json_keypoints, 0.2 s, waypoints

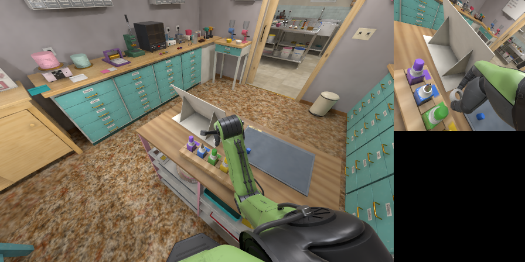R 489 -237 179, 1 -1 -100, 93 -36 1, 16, tips 16 24 124, 15 66 126, 7 45 63, -11 43 56. Base. Head -17 46. Camera 127 -24 666, 66 -21 -72, -30 -95 0
{"arm": {"points": [488.5, -236.4, 298.7, 472.4, -230.8, 178.5, 506.2, -243.8, 178.8], "thumb": [15.9, 24.0, 124.5], "index": [15.3, 65.8, 125.8], "middle": [6.9, 44.8, 62.7], "ring": [-10.8, 43.0, 55.6]}, "base": [0.0, 0.0, 0.000], "head": [-0.301, 0.801]}

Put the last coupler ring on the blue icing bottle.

{"arm": {"points": [509.5, -197.4, 292.8, 499.2, -194.9, 172.7, 520.3, -198.8, 172.8], "thumb": [17.0, 36.0, 122.2], "index": [16.7, 53.7, 122.6], "middle": [6.8, 45.1, 63.3], "ring": [-10.8, 43.0, 55.5]}}
